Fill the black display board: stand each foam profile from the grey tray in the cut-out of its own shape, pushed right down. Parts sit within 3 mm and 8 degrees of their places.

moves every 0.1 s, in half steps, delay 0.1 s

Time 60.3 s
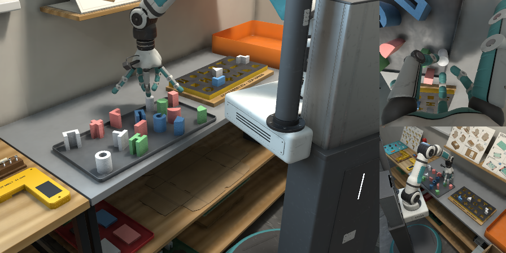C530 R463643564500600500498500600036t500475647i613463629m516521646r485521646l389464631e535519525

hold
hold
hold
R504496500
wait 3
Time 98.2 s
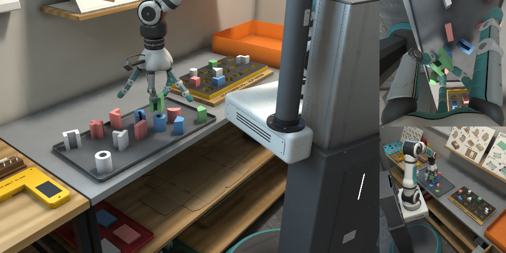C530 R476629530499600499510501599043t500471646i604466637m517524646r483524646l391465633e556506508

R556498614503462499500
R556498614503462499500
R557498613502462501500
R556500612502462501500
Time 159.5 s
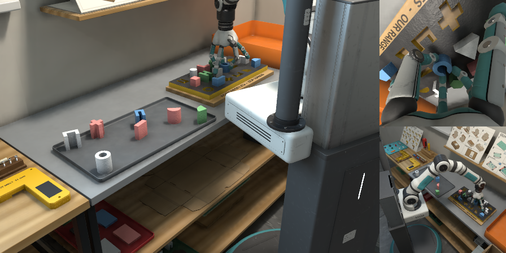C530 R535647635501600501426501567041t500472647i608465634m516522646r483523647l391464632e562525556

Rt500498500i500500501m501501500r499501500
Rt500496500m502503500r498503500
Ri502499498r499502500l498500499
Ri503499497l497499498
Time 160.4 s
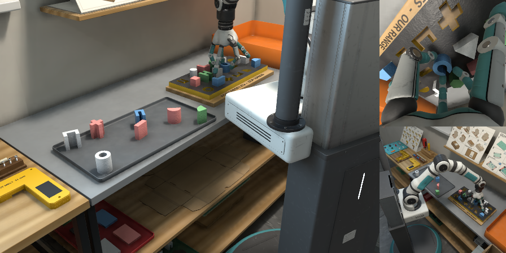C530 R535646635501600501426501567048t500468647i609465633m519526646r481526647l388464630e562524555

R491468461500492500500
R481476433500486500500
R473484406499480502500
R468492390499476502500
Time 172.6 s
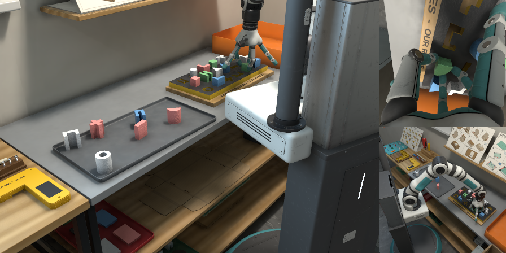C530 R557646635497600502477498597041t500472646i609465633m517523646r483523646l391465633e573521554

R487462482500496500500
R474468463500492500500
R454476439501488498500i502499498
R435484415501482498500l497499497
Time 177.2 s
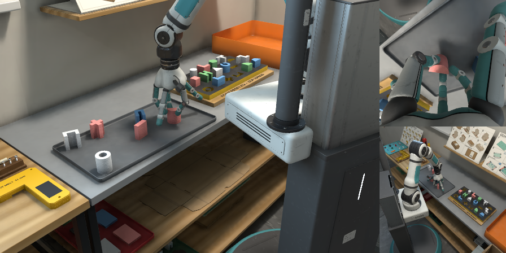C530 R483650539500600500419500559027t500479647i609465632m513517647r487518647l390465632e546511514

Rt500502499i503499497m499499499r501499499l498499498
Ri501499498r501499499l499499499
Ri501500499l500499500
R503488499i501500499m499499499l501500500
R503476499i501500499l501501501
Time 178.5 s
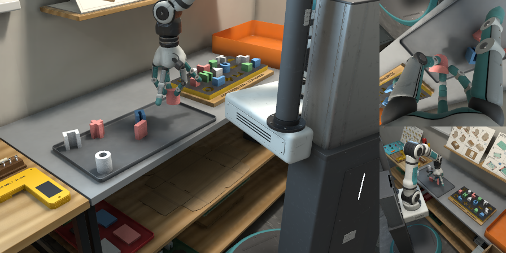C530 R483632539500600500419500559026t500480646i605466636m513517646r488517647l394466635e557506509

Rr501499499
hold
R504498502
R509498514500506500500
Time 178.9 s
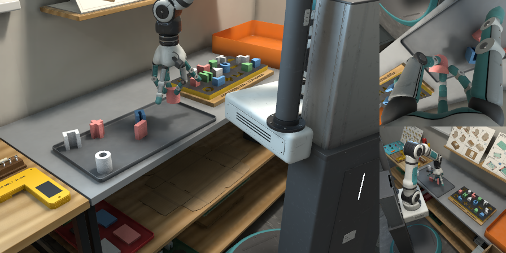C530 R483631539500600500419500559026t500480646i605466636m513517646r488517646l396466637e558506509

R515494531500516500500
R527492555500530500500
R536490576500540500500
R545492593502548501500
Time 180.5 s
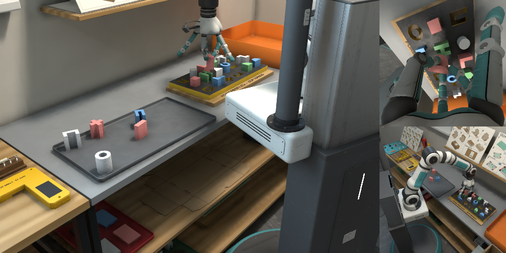C530 R518629616500600499543501590026t500480646i605466636m512517646r488517646l396466637e560514539

R553500604502554501500
R556500603503554499500
R556500603503556499500
R553504604503556499500
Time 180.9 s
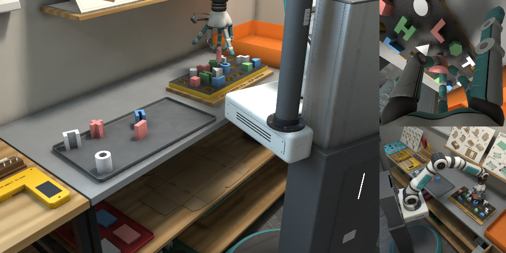C530 R531629642500600499580501560026t500480646i605466636m512517647r488517646l396466637e562526557

R552506601501554498500
R548510592501550498500
R543510580503544499500
R532508558502532501500
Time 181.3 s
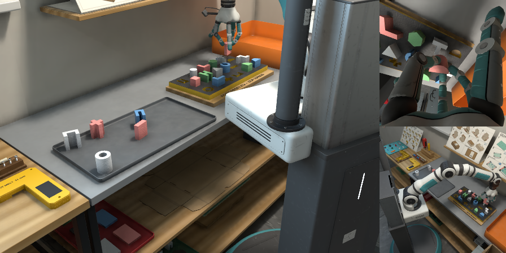C530 R540631662501600498596500527026t500480646i605466636m512517647r488517646l396466637e564538569

R521506536502520501500
R509502516
R504500502503502499500
hold
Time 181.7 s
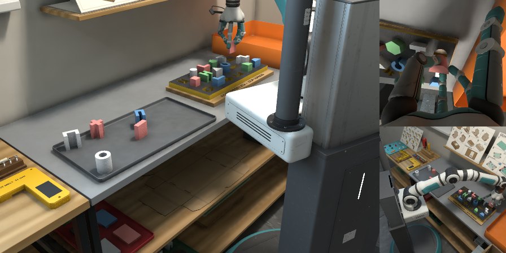C530 R545633672500600499599500510026t500480646i605466636m512517647r488517646l396466637e566547575

hold
hold
hold
R499498497
hold
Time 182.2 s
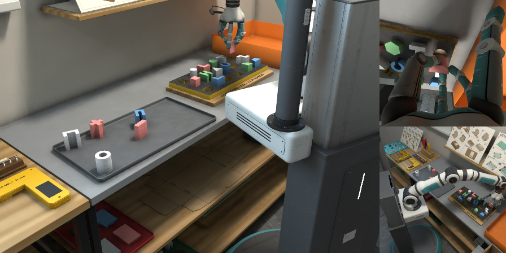C530 R545633671500600500599500510026t500480646i605466636m512517647r488517646l396466637e566546575

hold
Rm499498499
hold
hold
R504502497499502506500
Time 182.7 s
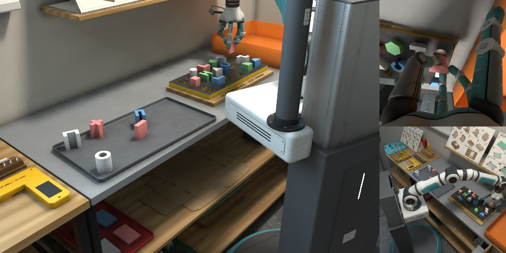C530 R545633671500600500599500510026t500480646i605466636m513516646r488517646l396466637e566546574

R507506499500504513500m498499499
R509512500497502519500
R506518501496500520500
R506522501495500518500
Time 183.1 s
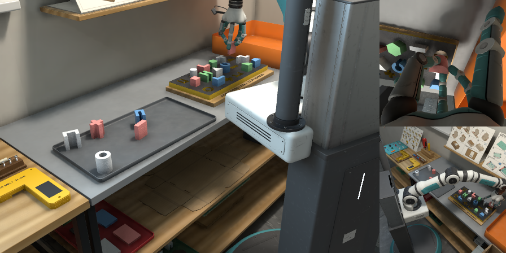C530 R545634671492600498599508508026t500480646i605466636m512516646r488517646l396466637e568546575

R504518500496500516500
R504516497m499499500
R505514498
R505512498
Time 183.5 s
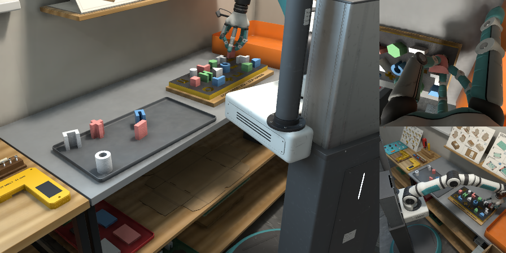C530 R546639672481598495598519508026t500480646i605466636m512516646r488517646l396466637e571549577

R507510499
R507506499
R508502498
R505502498
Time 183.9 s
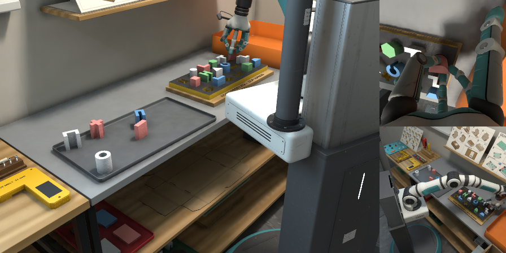C530 R547642672481598495598519508025t500480646i605466636m512516647r488517646l396466637e572550578

R503504499
R497506496502500492500
R491506495504500484500
R485508494507500479500m498500499
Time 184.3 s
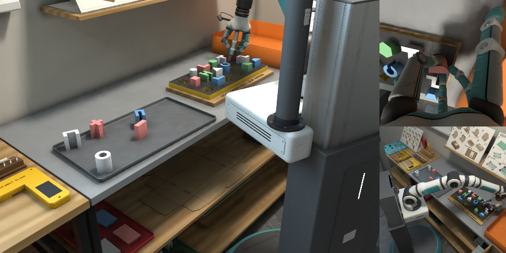C530 R548643672485599496598515508025t500480646i605466636m512516646r488517646l396466637e570550578

R485512494508500477500
R489512494506498485500
R496512495502500492500
Rm499499500r501498500
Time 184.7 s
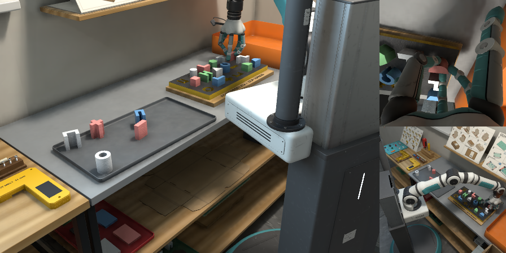C530 R545646671498600501600502509025t500480646i605466636m512516646r488517646l396466637e566549576

hold
R501500498
Rr501499499
Ri503499498l496499497
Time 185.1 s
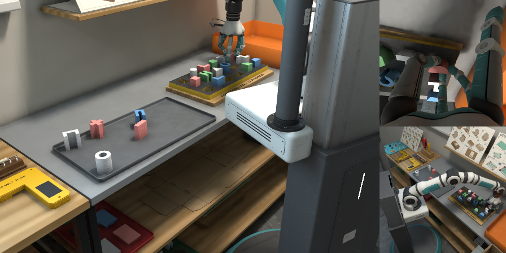C530 R545647671499600501600501509024t500481646i605466636m512515646r488517647l396466637e566550577

Ri501500499m499500500r501500500l499500499
Rt500499500i499500500m500501500r500500501l501500500
Ri499500501m501501500r499501500l501500501
Rt500498500m501501500r499501500
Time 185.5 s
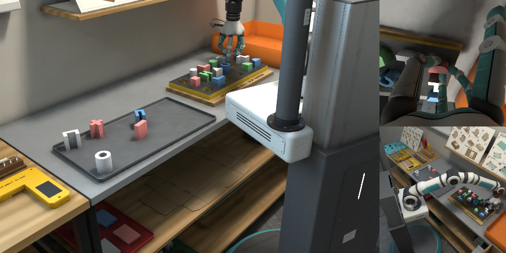C530 R545647671499600501600501509025t500480646i605466636m512516646r487517647l396466637e566550577

Rm501502500r499501500
Rt500497500m502503500r498503500
Rt500497500i501500500m502503500r498503500l499500500
Rt500497500i504499497l496499496
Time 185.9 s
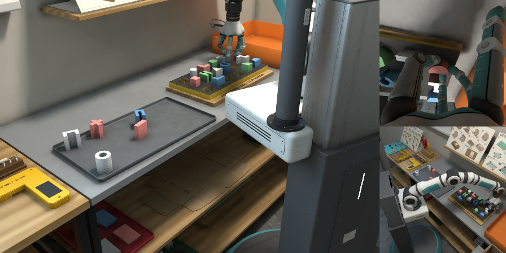C530 R545647671499600501600501509031t500477646i606466636m514518646r486519647l395466636e566550577

Ri505498495m501502500l494498495
R501494498t500499501l494498494
R501480498i504498496l493498494
R500466496500498500500t500499500i503499497l496499496
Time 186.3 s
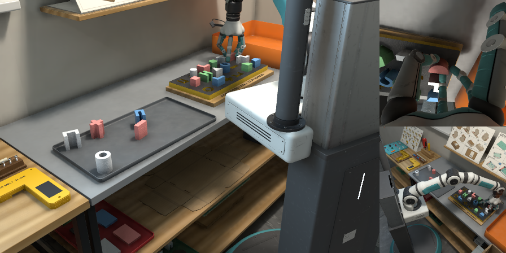C530 R545646671499600501600501509035t500475647i610464632m515520646r485521647l392465633e566549576

R490462481500490500500l496499496
R479468459500482500500l498499498
R464478433501470498500i501500499
R450486412501460498500
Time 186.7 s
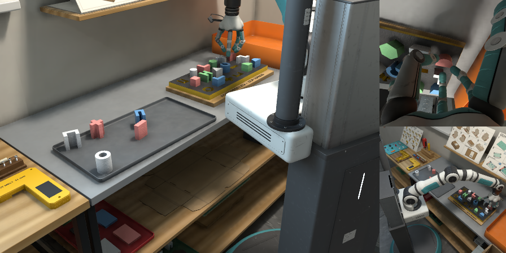C530 R542639665499600501598501519036t500474646i612464629m515520646r485521647l387464629e564539570

R442492401500454500500
R441496398500452500500
R442498396500452500500
R442498396498452499500
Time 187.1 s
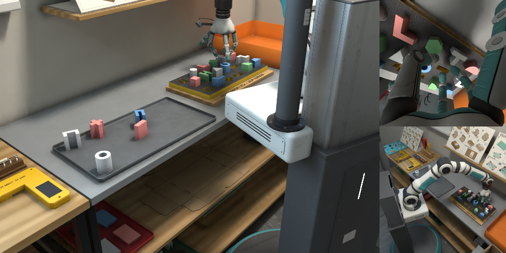C530 R529638643500600502585499552036t500474646i613464629m515520646r485521647l387463629e560525556

R441498398498452499500
R441498398499452502500
R444498397497452501500
R444498397498452499500
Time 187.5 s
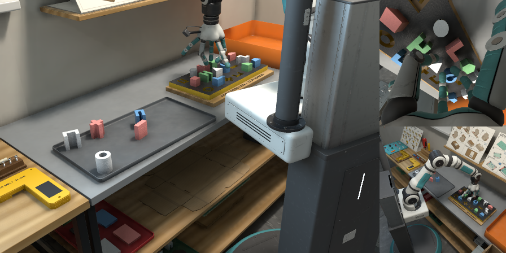C530 R516638620499600501561499580036t500474646i613464629m515521646r485521647l387464629e557518543

R441498398500452500500
R442498396499452502500
R444498397497452501500
R443498399498454499500
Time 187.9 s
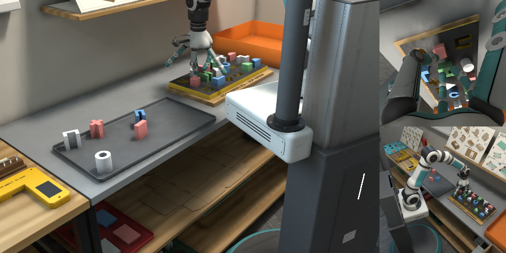C530 R505638600499600502531499595036t500474646i613464629m515521646r485521647l387464629e555514535

R443498399498454499500
R444498397497452501500
R444498397499452502500
R443498399499452502500
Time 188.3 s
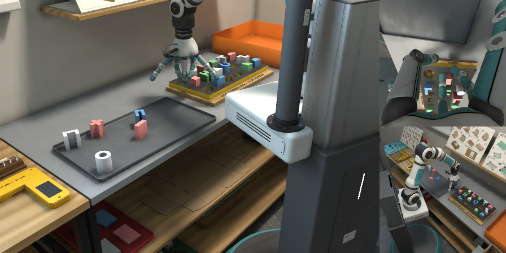C530 R492638577500600501495499600036t500474646i613464629m515521646r485521647l387464629e552511525

R443498399498452499500
R441498398498452499500
R441500398497452501500
R443502399497452501500
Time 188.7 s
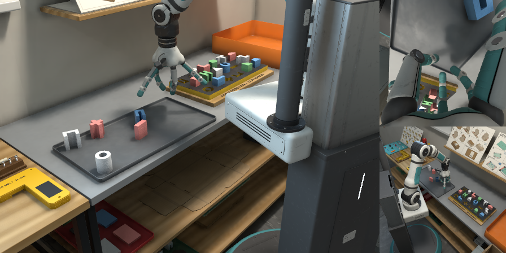C530 R479638554500600501459499591036t500474646i613464629m515521646r485521647l387464629e549510517

R443504399499452502500
R443506399499454502500
R448510406497458501500
R455514419497462501500
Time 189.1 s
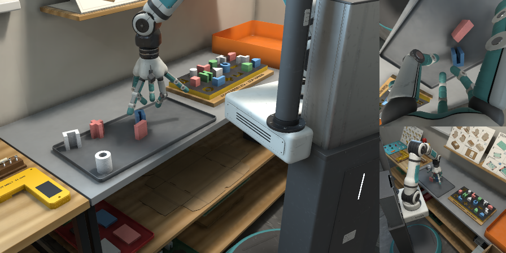C530 R467640531500600501429499570036t500474646i613464629m515521646r485521647l387464629e543512510

R470512443499472502500
R480506465499482502500
R492502485
R500500496
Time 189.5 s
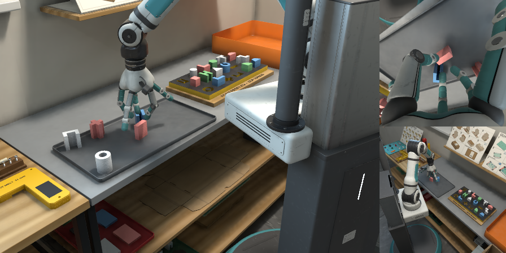C530 R459642518500600501415500553036t500474646i613464629m515521646r485521647l387464629e537514506

hold
R502498501500500500500
hold
R501506498
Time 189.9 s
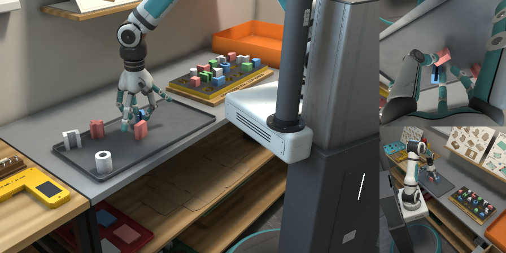C530 R459643517500600500415500552036t500474646i613464629m515521646r485521647l387464629e537514506

R503514499
R502522501
R502526501
R503524499
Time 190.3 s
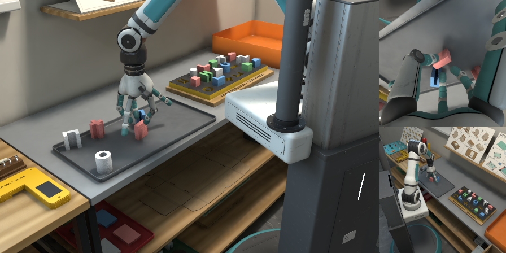C530 R459647517500600500415500552036t500474646i613464629m515521646r485521647l387464629e534516506

R503516499
R502508501
hold
R503498499
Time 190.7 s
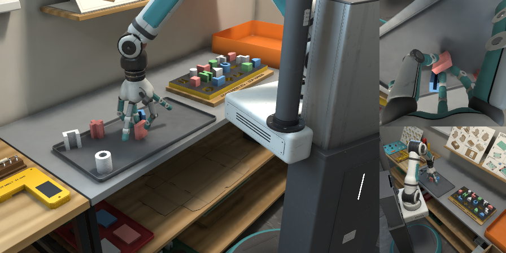C530 R459650517500600500415500552036t500474646i613464629m515521646r485521647l387464629e532517507

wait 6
Rt500503500m498498500r502497500
Rt500504500m497497500r503496500
Rt500504500m497497500r503496499
Rt500504500m497496500r503495499
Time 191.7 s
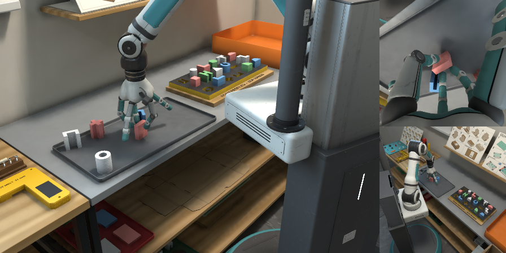C530 R459650517500600500415500552030t500477646i613464629m513519646r487518647l387464629e532517507

Rt500504500m497496500r503496500
Rt500504500m497496500
Rt500504500m497496500r503496500
Rt500504500m497496500r503496500
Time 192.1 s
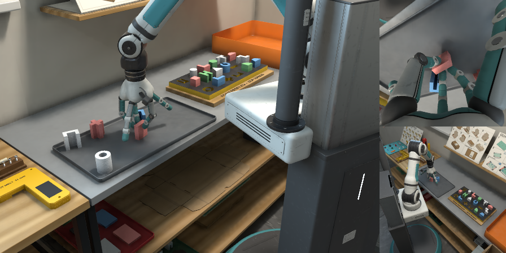C530 R459650517500600500415500552020t500482646i613464629m510514647r490514647l387464629e532517507

Rm497496500r503496500
Rt500501499m499499499r501499499
Rt500502498i498500502m499498498r501498498l501500501
Ri497501503l502501502
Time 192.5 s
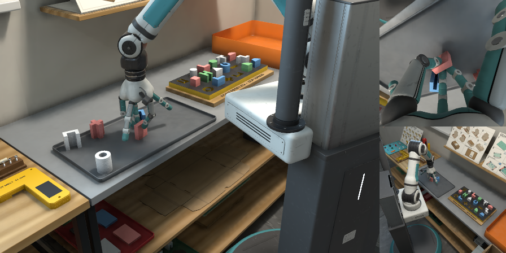C530 R459650517500600500415500552016t500483647i613464629m509512647r491512647l387464629e532517507

R504492500t500503499i497501503m499498499r502498499l503501503
R504482500i496502504
R502468501i496501504
R500452500
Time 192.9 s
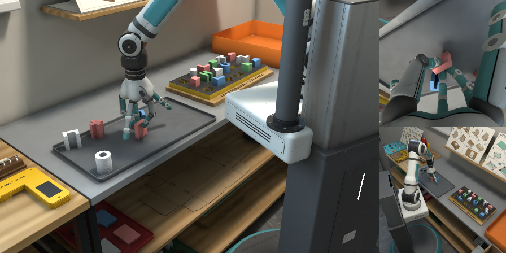C530 R459648517500600500415500552015t500484646i609465633m509512647r492512647l390464632e535516506

R501440498i499500501r501498499l501500501
R503438499i501500499
R503448499
R502462501
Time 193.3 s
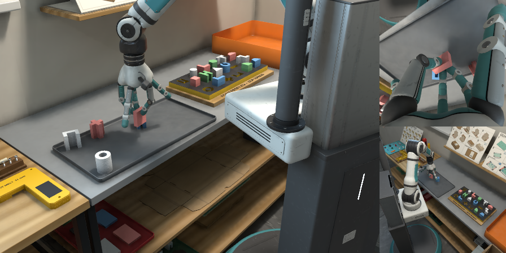C530 R459635517500600500415500552015t500484646i607465635m509512646r491512647l391465633e541512505

R502478501
R503490499
hold
hold
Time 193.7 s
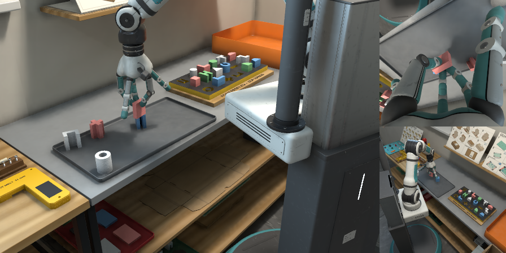C530 R459631517500600500415500552015t500484646i606466636m509512646r491512647l391465633e543511505

hold
R511498513
R522494530
R538492552
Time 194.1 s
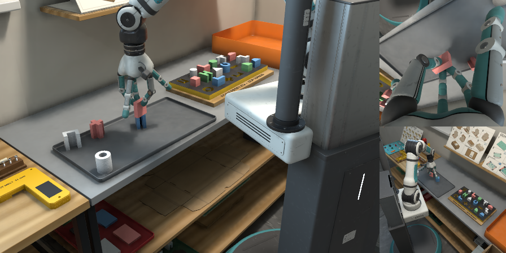C530 R461631520500600500415500552015t500484646i606466636m509512646r491512647l391465633e544510506

R551490570500502500500
R564490589500504500500
R571492600501504498500
R574494603501504498500
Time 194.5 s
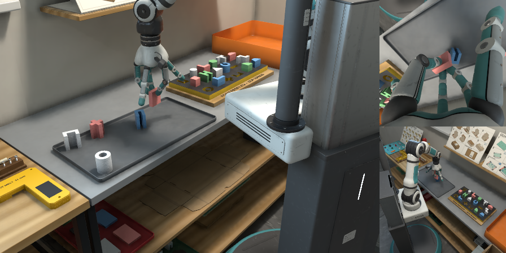C530 R472629536500600500416500554015t500484646i606466636m509512646r491512647l391465633e550508509

R574496603501504498500
R573498605503504499500
R573500605503504499500r501497499
R574498603503504499500
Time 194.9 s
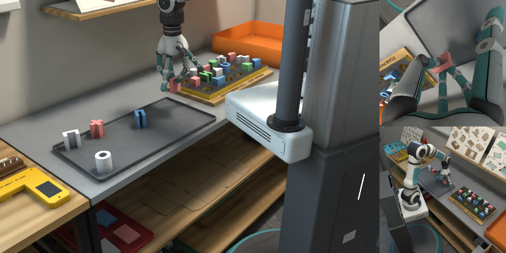C530 R487629560500600500417500556015t500484646i605466636m509512646r491512647l391465633e556507515

R574498603501504498500
R575498606501504498500
R575500606503504499500
R573498605503504499500
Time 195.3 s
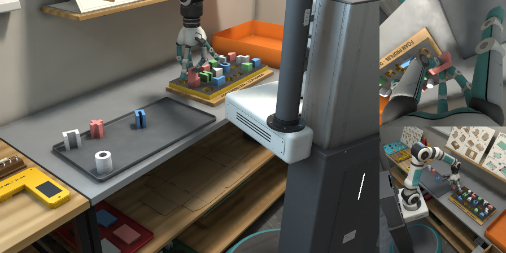C530 R505629586500600500419500559014t500484646i606466636m509512646r491511647l391465633e560508524

R574498603
R574498603501504498500
R573500605
R575500606503504499500
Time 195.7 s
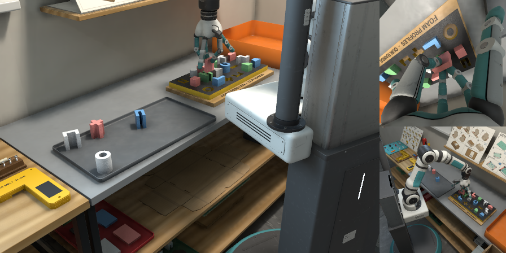C530 R520629610501600500421501561014t500484646i606466636m509512646r491511647l391465633e562512535

R576500604503504499500
R574504603503504499500
R572508602503504499500
R565510594503504499500
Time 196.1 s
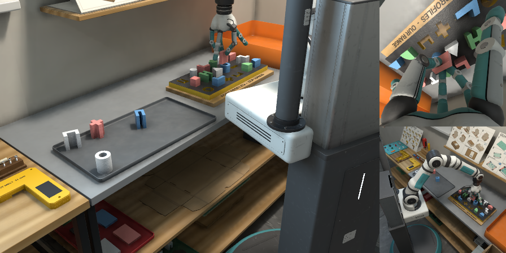C530 R534630630501600500422500563014t500484646i606466636m509512646r491511647l391465633e564516545

R556510578501504498500
R540508556
R527506535
R512502516
